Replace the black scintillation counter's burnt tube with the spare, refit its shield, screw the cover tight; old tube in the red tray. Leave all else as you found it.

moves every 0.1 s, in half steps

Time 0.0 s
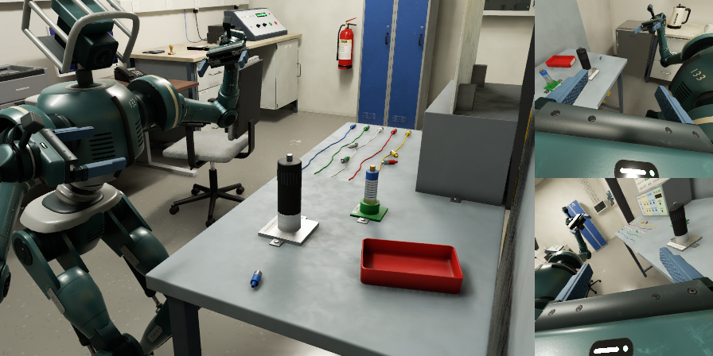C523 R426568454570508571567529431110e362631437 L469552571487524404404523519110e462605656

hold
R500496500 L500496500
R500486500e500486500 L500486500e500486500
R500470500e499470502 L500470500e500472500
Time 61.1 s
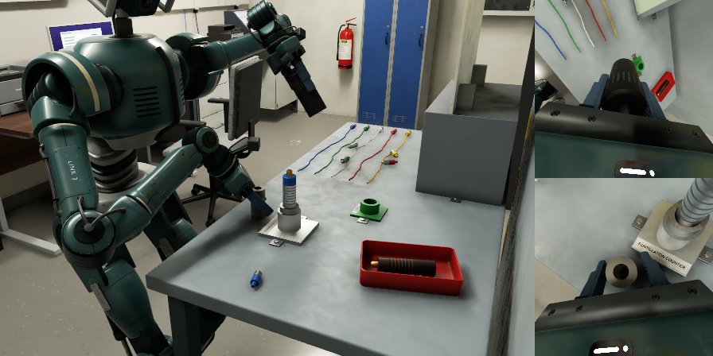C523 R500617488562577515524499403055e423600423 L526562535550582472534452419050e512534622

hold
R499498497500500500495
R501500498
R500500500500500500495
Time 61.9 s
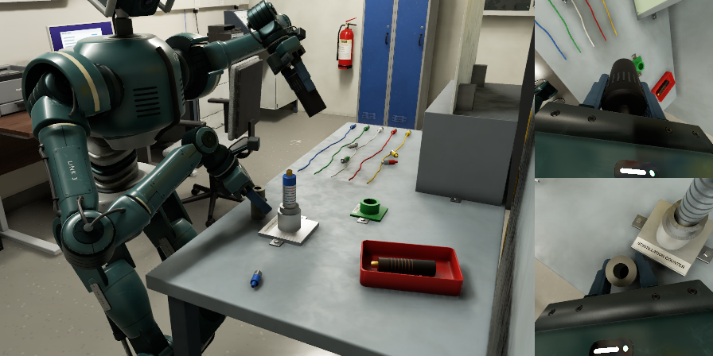C523 R500617488562577515524499403037e423600423 L526562535550582472534452419050e512534622

hold
R500500500500500500495
hold
hold
R500498500
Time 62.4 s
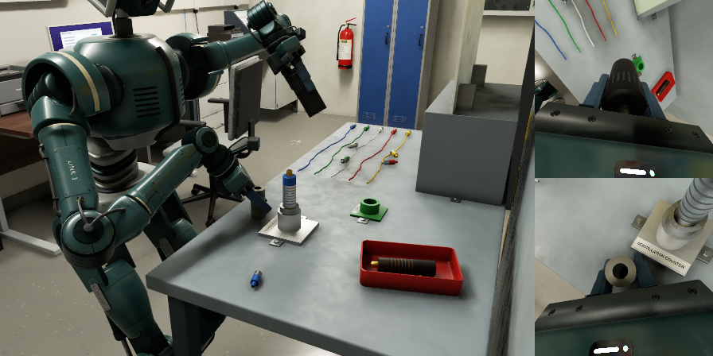C523 R500617488562577515524499403033e423600423 L526562535550582472534452419050e512534622

R500486500
R500470500
R504442495
R508416490
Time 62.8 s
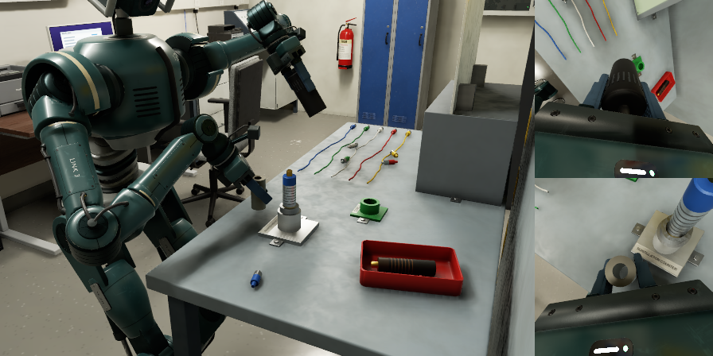C523 R501608487562577515523500403033e426598422 L526562535550582472534452419050e512534622

R515400484
R520396482
R525396476500502500500
R530400467500504500500
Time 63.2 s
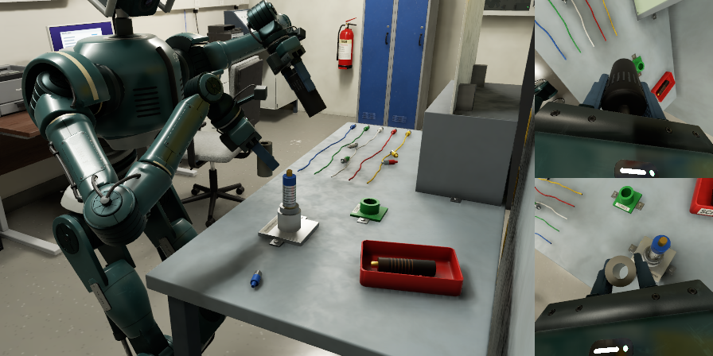C523 R505586482562577514523500403033e436587421 L526562535550582472534452419050e512534622

R545422451500514500500
R560450438501522498500
R554486442501520498500
R539514457500516500500
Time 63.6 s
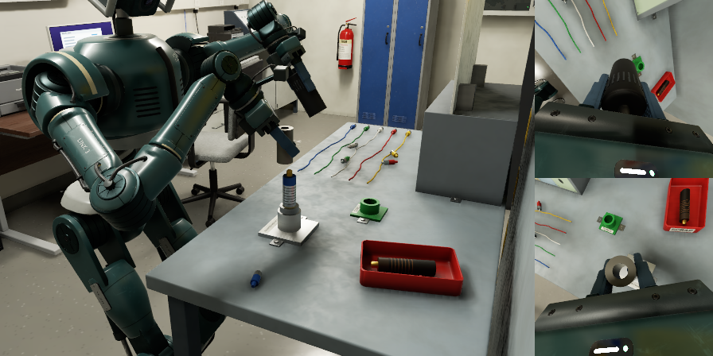C523 R516578471564577506510500400033e441580420 L526562535550582472534452419050e512534622

R520530478
R505528493
R498518499
hold
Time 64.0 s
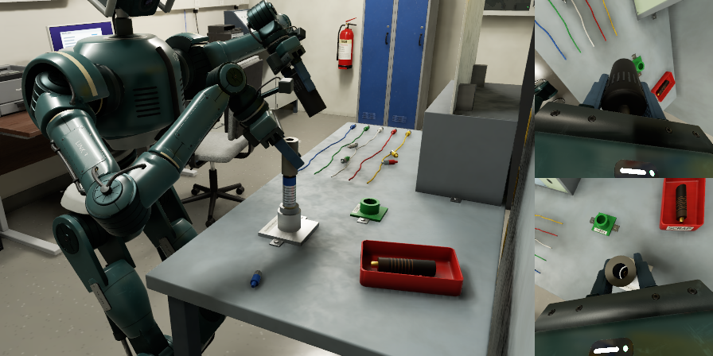C523 R517583469564577505508500400033e439582420 L526562535550582472534452419050e512534622

R499500502
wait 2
R500502500
R500504500
R500506500
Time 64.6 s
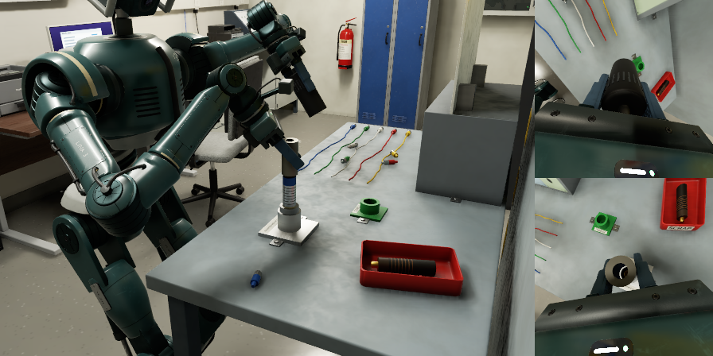C523 R517583469564577505508500400033e439582420 L526562535550582472534452419050e512534622

R497508501
R497510501
R500510500
hold
